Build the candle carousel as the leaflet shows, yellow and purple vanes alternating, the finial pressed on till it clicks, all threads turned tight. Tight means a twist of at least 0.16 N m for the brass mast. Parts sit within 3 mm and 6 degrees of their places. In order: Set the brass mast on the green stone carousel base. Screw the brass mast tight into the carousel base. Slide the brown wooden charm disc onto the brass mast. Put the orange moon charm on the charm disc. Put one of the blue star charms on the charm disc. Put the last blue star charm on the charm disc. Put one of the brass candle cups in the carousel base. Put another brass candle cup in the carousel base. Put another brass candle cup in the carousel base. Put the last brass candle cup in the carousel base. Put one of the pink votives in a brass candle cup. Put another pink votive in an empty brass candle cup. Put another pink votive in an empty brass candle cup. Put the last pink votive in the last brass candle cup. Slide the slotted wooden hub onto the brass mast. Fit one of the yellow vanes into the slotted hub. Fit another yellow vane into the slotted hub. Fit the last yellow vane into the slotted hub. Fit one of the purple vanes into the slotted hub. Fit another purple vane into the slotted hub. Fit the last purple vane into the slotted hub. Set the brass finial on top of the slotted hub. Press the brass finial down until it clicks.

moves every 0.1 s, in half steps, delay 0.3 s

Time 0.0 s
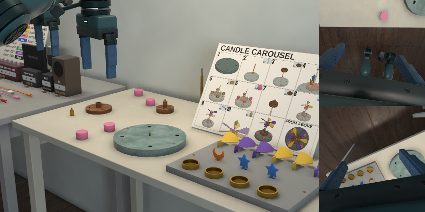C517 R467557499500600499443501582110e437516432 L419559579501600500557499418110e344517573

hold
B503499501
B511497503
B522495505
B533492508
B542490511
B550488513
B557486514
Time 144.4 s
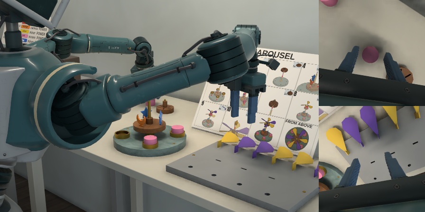C517 R556598533500600499554499416054e533542462 L492619672516594530589500454054e416559623

hold
hold
L500500500500502500460
L500500500500502500460
L500500500500500500460
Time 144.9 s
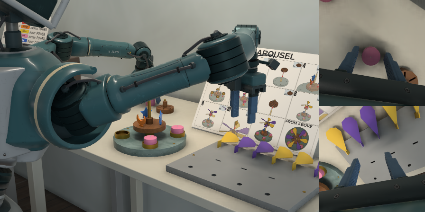C517 R556598533500600499554499416054e533542462 L492623672516594530589500454054e416561623

L500500500500500500460
L500500500500500500463
hold
hold
hold
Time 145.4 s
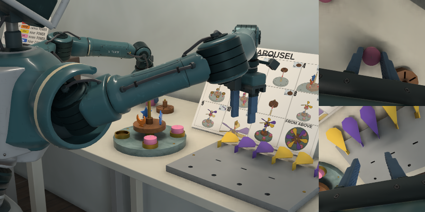C517 R556598533500600499554499416054e533542462 L492623672516594530589500454036e416561623

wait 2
L498480494500504500500
L498460482500508500500
L492448450500516500500
L485450414500524500500
L477456388500528500500
L475464374498528501500
L476474369498526501500e456464503
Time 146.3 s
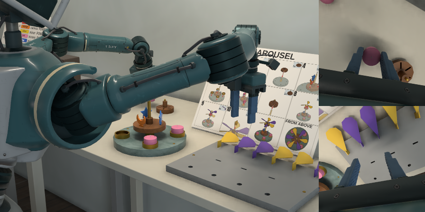C517 R556598533500600499554499416054e533542462 L492617666518594529585500448036e411556625

L478480368498524501500e470468499
L478484368498524501500e479474497
L475488367498526501500e488480496
L476492364497526499500e496478493
L476496364497526499500
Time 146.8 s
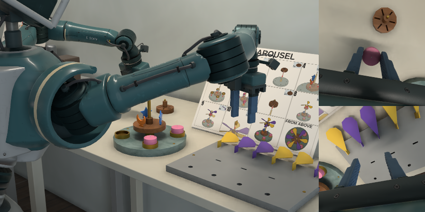C517 R556598533500600499554499416054e533541462 L485608633525594525570500429036e397546627

L476500364498526501500
L477506366500526500500
L479516369500528500500
L478524379498528501500
L484534412498524501500e545500484
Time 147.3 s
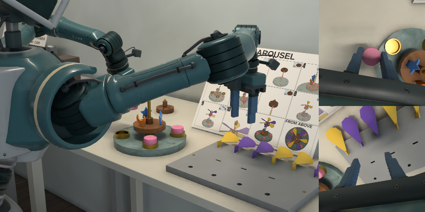C517 R556598533500600499554499416054e533542462 L478606597530594518551500414036e398541625

L490536446497518499500e529508493
L494524477e513510498
L498508494500502500500e504502499
hold
hold
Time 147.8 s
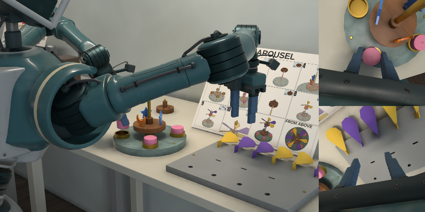C517 R556598533500600499554499416054e533542462 L473613571533594510531500405036e409540621

L500500500
hold
L500504500
L499508498
L499510498
L499510498
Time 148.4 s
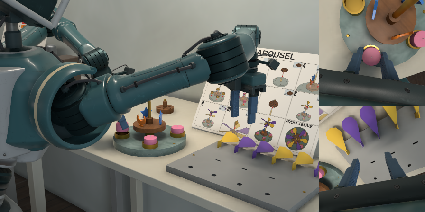C517 R556598533500600499554499416054e533542462 L473614570533594510530500405036e410540621

L497512499
L498512501
L500512500
L500508500
L500504500
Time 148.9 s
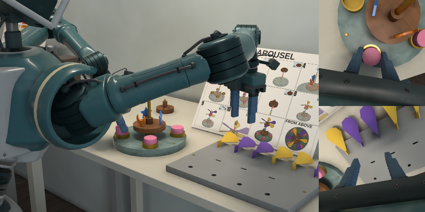C517 R556598533500600499554499416054e533542462 L473617570533594510530500405036e411541621

L500500500
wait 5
L500500500500500500510
hold
hold
hold
hold
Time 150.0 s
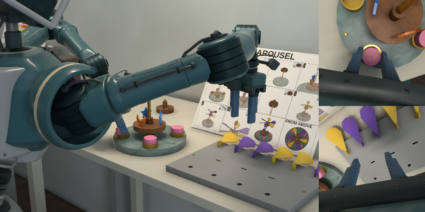C517 R556598533500600499554499416054e533542462 L473618570533594510530500405041e411542621

hold
L494482499
L486462497
L475448505498500504500
L462442523497500509500
L449446549496500512500
L436456573496500515500
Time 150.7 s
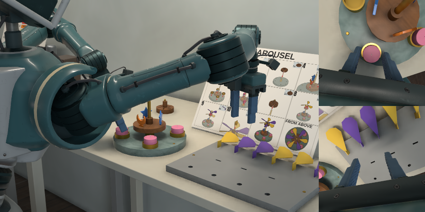C517 R556598533500600499554499416054e533542462 L471614569533594510530500405046e409540621

L430468589495500518500
L430476596494500519500e391522514
L432484599494500519500e400524505
L433488601496500519500
L435492597496500519500
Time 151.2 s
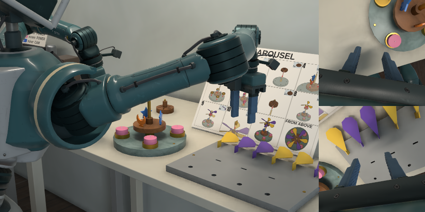C517 R556598533500600499554499416054e533542462 L457601584522597507530500405046e385540626

L441492588495500518500
L455496569497498517500
L469500547497498514500
L485502525498500508500
hold
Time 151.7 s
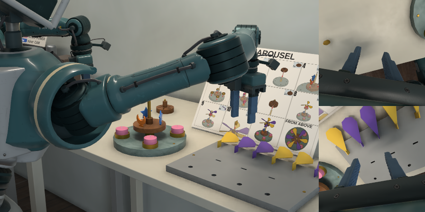C517 R556598533500600499554499416054e533542462 L439597611506600501530499405046e362548626

hold
hold
hold
hold
L502492503501496502500e503488498
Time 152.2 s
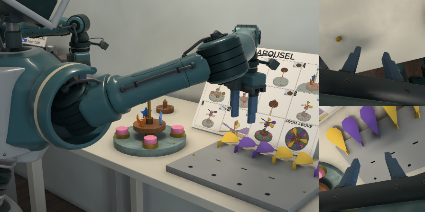C517 R556598533500600499554499416054e533542462 L436597616501600499530499405046e361549626

L508474504501486502500e509476496
L513450508499476503500e516460492
L517428510499466503500e520446487
L518410509500458500500e520436479
L515402504502454499500e515432473
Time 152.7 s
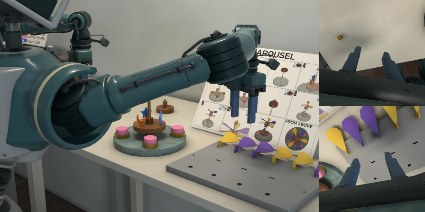C517 R556598533500600499554499416054e533542462 L437593616500600500537500407046e362547626

L510406500502458499500e513436469
L508422497501466497500e508448473
L503446498499478498500e504466481
L502476499500490500500
hold
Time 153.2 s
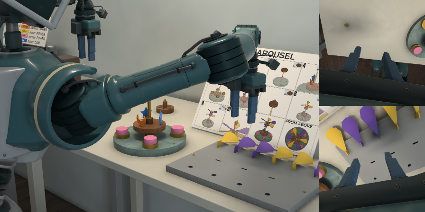C517 R556598533500600499554499416054e533542462 L441569618500600500568500427046e367530620

L501500502
hold
hold
B505503504
B515511512
L499502503 B526519520
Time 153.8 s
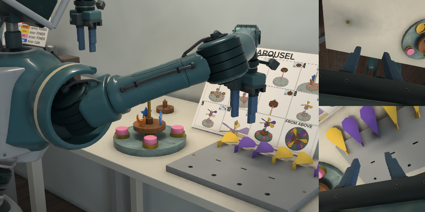C517 R556598533500600499554499416054e533542462 L441564618500600500574500432046e368526617

B532523524
L499502503 B530521522
B521515515
hold
hold
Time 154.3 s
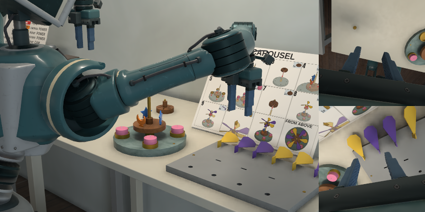C517 R556598552500600499559499419054e537542480 L438564631500600500577500436046e364526626

hold
hold
hold
hold
L510510515505492497500
